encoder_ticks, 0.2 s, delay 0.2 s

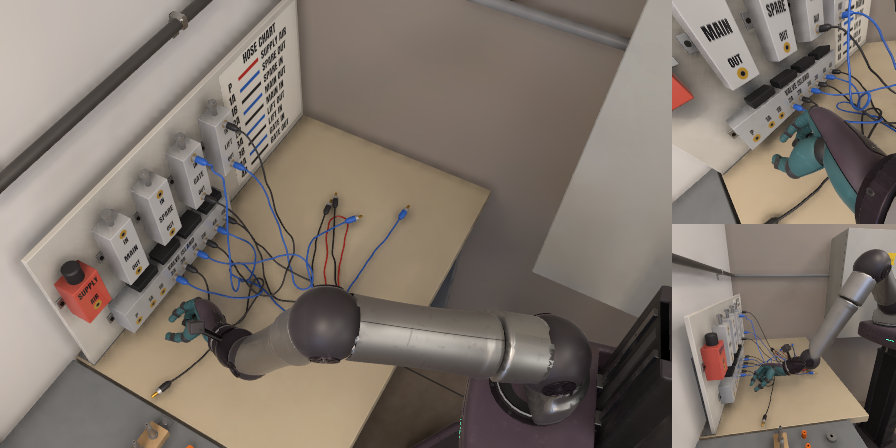R joints -19 68 -17 88 50 -34 58, 728 -20 78, 79 19 -59, 24 -97 1, 12, tips 15 28 124, 15 66 125, 6 44 74, -10 40 66, -21 39 60. Torso joints 790. Base. Camera 245 507 1280, 16 -57 -80, -96 -27 0
1835,2826,1849,3053,2616,1658,2712,12,15,28,124,15,66,125,6,44,74,-10,40,66,-21,39,60,790,0,0,2048

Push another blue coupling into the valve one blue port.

1911,2797,1921,3082,2261,1678,2781,12,15,28,124,15,65,125,6,44,73,-10,41,66,-21,39,60,790,0,0,2048
